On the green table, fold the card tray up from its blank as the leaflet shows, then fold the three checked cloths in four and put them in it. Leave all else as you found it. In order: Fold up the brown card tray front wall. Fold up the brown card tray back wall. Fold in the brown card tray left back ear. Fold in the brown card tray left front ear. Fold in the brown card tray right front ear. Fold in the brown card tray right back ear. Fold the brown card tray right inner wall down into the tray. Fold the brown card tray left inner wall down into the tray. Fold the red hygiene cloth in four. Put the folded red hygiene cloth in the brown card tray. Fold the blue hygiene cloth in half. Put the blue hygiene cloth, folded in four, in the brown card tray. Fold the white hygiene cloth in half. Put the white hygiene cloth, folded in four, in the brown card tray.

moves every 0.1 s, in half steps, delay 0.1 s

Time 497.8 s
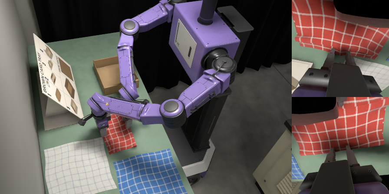C549 R494791460497600499461500592037e492711541 L464792447503600501539500408037e538714418

R500514500 L498510502
R500518500 L498512502
R500514500498500500497 L498510502
R500510500498500500496
hold
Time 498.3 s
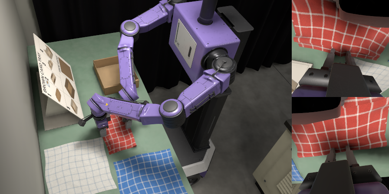C549 R494794460497600499461500592034e493712541 L464794448503600501539500408037e538715419

R500502500500500502503 L500502500500500500497
L500502500500500500496
R500500500
L500502500500500500503
hold
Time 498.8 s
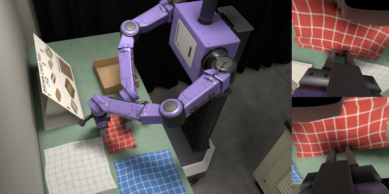C549 R494794460496600498461500592033e493712540 L464794448503600501539500408033e537715419

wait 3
R498502500
R498504500 L502504500
R500506500500500498490 L502506500500500500490
R500506500500500500490 L502506500500500500490
hold
R500506500500500500503 L500508498502500500503
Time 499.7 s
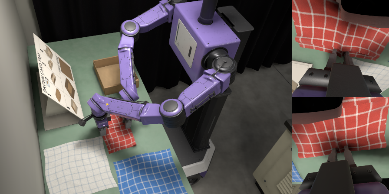C549 R494794460496600498461500592026e493713541 L464794448503600501539500408026e538715419

R500508500500500500494 L500508498502500500494
R498506500502500498490 L500508498502500498490
hold
R498508500500500500503 L500508500500500498503
R498508500500500500496 L500508500500500500496
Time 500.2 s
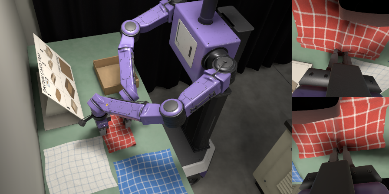C549 R494794460496600499461500592019e493713540 L464794448503600501539500408019e538715419

hold
R500506500
L500506498
R500508500500500500493 L500506498500500498494
hold
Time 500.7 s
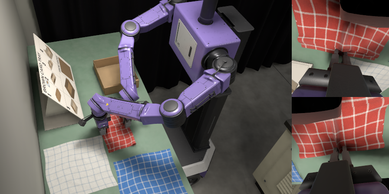C549 R494794460496600498461500592015e493712540 L464794448502600501539500408015e538715419

L500508500
L500508500502500500500
R498506500502500500495 L500508500502500500495
L500506498502500500495
R500508500
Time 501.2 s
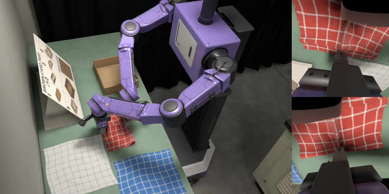C549 R494794460496600498461500592002e493712540 L464794448503600501539500408002e538715419

R500508500500500498500 L500508498
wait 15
L500510498
hold
L500508498
hold
hold
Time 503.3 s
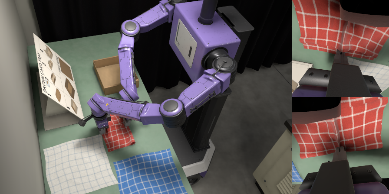C549 R494794460496600498461500592002e493712540 L464794448503600502539500408002e538715419

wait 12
L500510498
hold
L500508498
hold
hold
hold
hold
hold
hold
hold
hold
hold
L500510498
hold
L500508498
hold
hold
R498500500 L500498498
R500488500 L500488498
R500474500 L500474498
R500460500 L500460500
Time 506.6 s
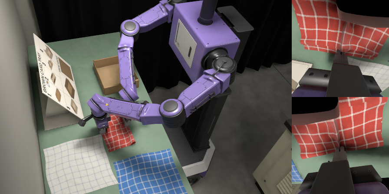C549 R493793460497600499461500592002e493712540 L464793448503600502539500408002e538715418

R500454502 L500452502
R502450500e493476505 L500450502
R502454500e494480503 L500452500
R500458500e495480505 L500460500
R500474500e497488505 L500472500
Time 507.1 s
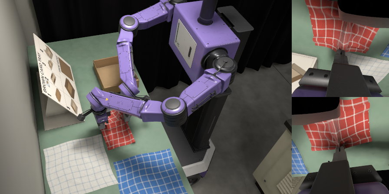C549 R493783460497600498461500592002e491706542 L464783448503600502539501408002e538710416

hold
R500496500 L500496500
hold
hold
R502484502 L500484500
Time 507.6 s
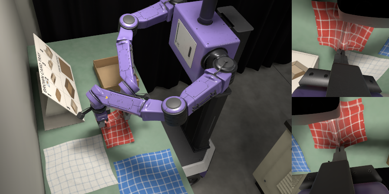C549 R493781460497600499461500592002e491705542 L464781448503600502539501408002e539708416

R502464502 L502464502
R504448501 L504446501e506482491
R507442503 L507442503
R509438503e497468505 L507438503
R509438505e495470509 L507438505
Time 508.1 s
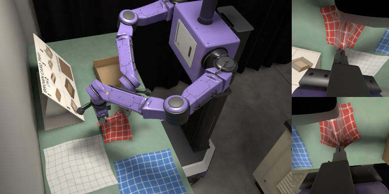C549 R494772460496600498461500592002e490700543 L465772448503600502539500408002e539705415

R512440508e496468511 L510440508
R513442514e495464515 L512440512
R513446518e493466519 L515446518
R514452520e495470515 L513452518
R509468515 L509470515
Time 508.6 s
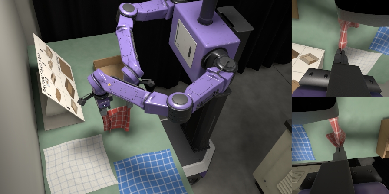C549 R496759463496600498461500592002e489693546 L467759450503600502539501408002e541699413

L503486508
hold
hold
hold
hold
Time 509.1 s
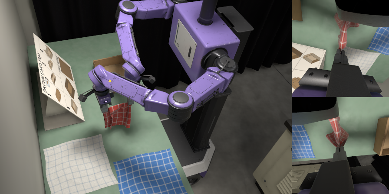C549 R497756464497600499461500592002e488690547 L468756452503600502539501408002e541697413

hold
hold
hold
hold
hold
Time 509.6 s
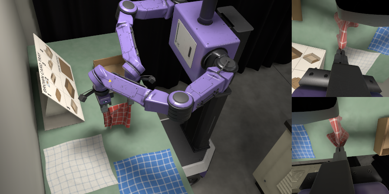C549 R497757464497600499461500592002e488690547 L468756452503600502539501408002e541697413

hold
hold
hold
hold
hold
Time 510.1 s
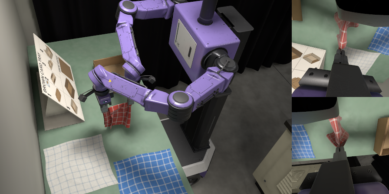C549 R497757464497600499461500592002e488690547 L468756452503600502539501408002e541697413

hold
hold
hold
hold
hold
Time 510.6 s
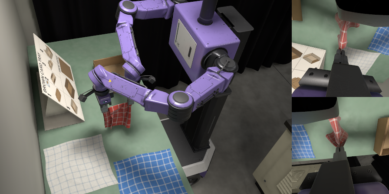C549 R497757464497600499461500592002e488690547 L468756452503600502539501408002e541697413

hold
hold
R500492512500492500500 L501494506498494500500
R496486525500486500500 L502488512498486498500
R494482538500480500500 L505484517498480498500
R493482542500478498500 L506482521498478498500
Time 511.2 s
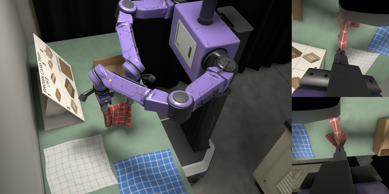C549 R497756466496600498457500590002e487689549 L468755452503600501542500409002e541696413

R494482544500476498500e482500546 L506482521498476500500
R494480544498476498500e481502552 L506482521498476500500
R492480546498476498500e482502550 L506480523498474498500
R490480548500474498500e485500551 L507480525498474498500
R489480553500472498500e485502555 L507478529498472498500
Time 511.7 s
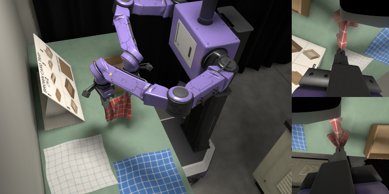C549 R495751475498600496442502582002e483689560 L469752457504600501558498418002e540692415

R488480557500470498500e486504561 L510478531500470498500
R486480561500468498500e489502563 L510478533500468498500
R485480564500466498500e491504565 L513480536498468498500
R483480566500466498500e493510572 L513480540498466498500
R482482570500464498500 L514482544498464498500
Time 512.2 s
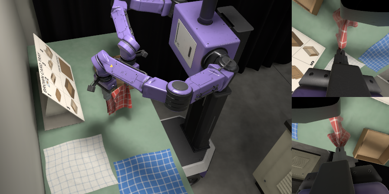C549 R492747487500600495425503566002e480689573 L471747464505600500575497433002e538687417

R482486572500462498500 L515486548499462496500
R479490575500460498500 L517488552499460496500
R479492575499460496500e505518576 L518490556499460496500
R477494577499458496500e509522574 L521494559498458498500
R475496579502456498500e513522573 L519496564500456498500
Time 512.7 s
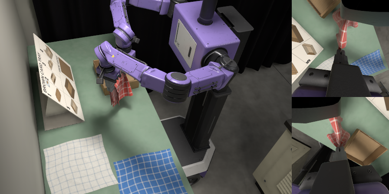C549 R488744503503600494410505542002e480692590 L475744474507600501590494458002e536681422

R472498580502456498500e516518570 L522496565500454498500
R474498580502456498500e519522572 L522496567499454496500
R473496578502456498500 L522494569499456496500e484478535
R473496578502456498500 L521498571499458496500e485478539
R473500576502458498500 L520500576502460498500e485482541
